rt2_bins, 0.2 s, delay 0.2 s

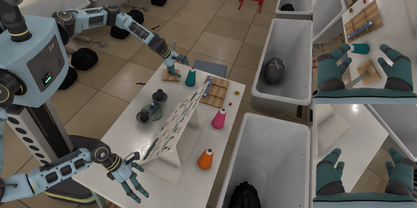R 542 -286 131, 64 -7 -77, 34 -87 36, 106, tips 18 -61 131, 19 61 131, -19 61 131, -19 -61 131. L 625 384 170, 65 17 -74, -41 -74 -53, 66, tips 18 41 131, 19 -41 131, -19 -41 131, -19 41 131. Base. Camera 637 -592 942, -10 66 -74, 98 18 3

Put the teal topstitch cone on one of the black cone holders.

0 128 128 128 128 128 128 14 128 128 128 128 128 128 128 128 128 128 128 128 126 135 130 111 123 151 103 128 128 128 128 128 128 128 128 128 128 128 128 128 128 128
